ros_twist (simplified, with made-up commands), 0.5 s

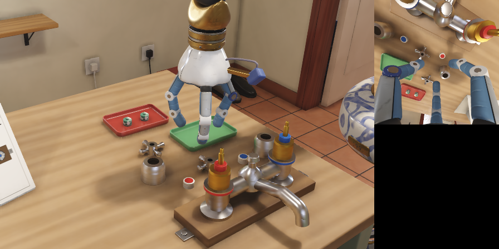R 579 -16 121, 1 0 -100, 100 9 1, 58, tips 0 -37 147, 32 18 147, -32 18 147. Camera 970 632 556, -42 -76 -50, -88 47 4

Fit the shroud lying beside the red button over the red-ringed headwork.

twist: {linear: {x: 0.087, y: -0.059, z: -0.063}, angular: {x: -0.01, y: 0.00, z: 1.98}}
gripper: {position: 0.057}
thumb: {thumb_x: 0.000, thumb_y: 0.000, thumb_z: 0.000}
index: {index_x: 0.000, index_y: 0.000, index_z: 0.000}
middle: {middle_x: 0.000, middle_y: 0.000, middle_z: 0.000}
